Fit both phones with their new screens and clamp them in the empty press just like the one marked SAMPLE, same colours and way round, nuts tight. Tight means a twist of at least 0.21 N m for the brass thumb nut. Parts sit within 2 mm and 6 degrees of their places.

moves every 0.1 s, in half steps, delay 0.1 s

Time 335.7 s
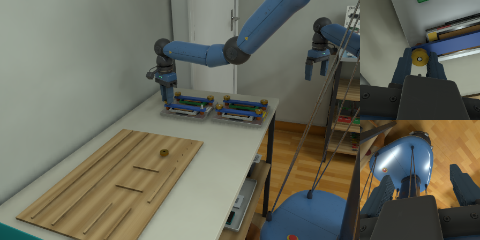C526 R650628601500600500587500550094e687585533 L477633564500600500552500415028e544571521

L500500500500612500500
L500500500500594500500
L500500500500570500510
L500500500500538500508
hold
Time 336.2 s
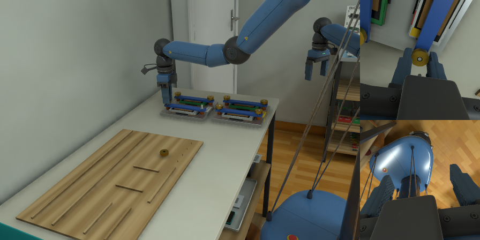C526 R650628601500600500587500550094e687585533 L477633564500600500471500404028e544571521

hold
hold
hold
hold
hold
L500500500500474500500
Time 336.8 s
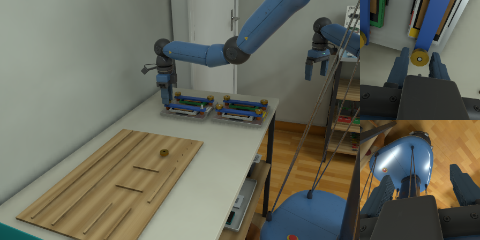C526 R650628601500600500587500550094e687585533 L477633564500600500469500405036e544571521

L500500500500444500500
L500500500500416500500
L500498500500394500500
L502498499500386500500
L502500499500386500500
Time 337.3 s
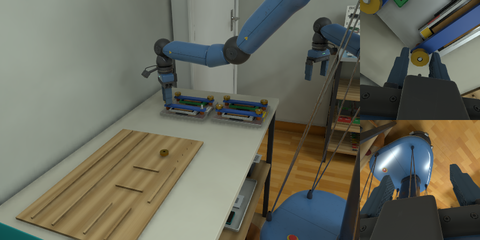C526 R650628601500600500587500550094e687585533 L477633564500600500539500408036e544571521

L500500500500384500500
L500500500500384500500
L500500500500384500500
L500500500500384500500
L500498500500384500500
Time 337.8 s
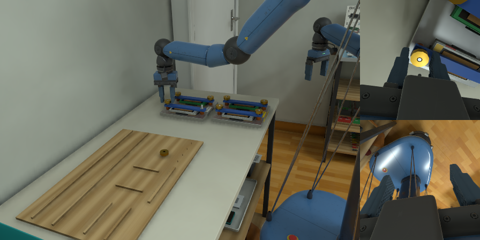C526 R650628601500600500587500550094e687585533 L477634564500600500600500492036e544571521

L500498500502384499500
L500500500502386499500
L499500498500386500500
L500500500500384500500
L500500500500384500500
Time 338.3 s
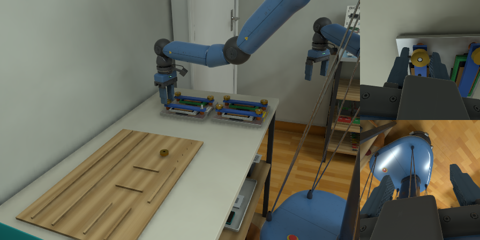C526 R650628601500600500587500550094e687585533 L477633564500600500552500585036e544571521

L502500499500384500500
L500498500500384500500
L500498500502384499500
L500500500502386499500
L502500499500384500500
